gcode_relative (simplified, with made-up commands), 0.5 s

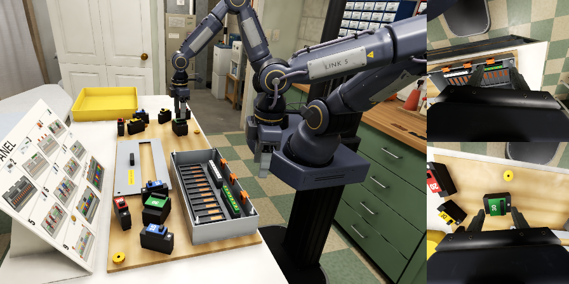R 427 -279 109, -1 0 -100, -22 98 0, 60. L 317 299 184, 0 0 -100, 25 97 0, 60. Base. Camera 602 810 532, -26 -85 -45, -96 27 6

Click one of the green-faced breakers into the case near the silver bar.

T1 G91 G1 X-0.7 Y-1.2 Z-13.8 A-0.2 B-0.2 C0.7 S59.5
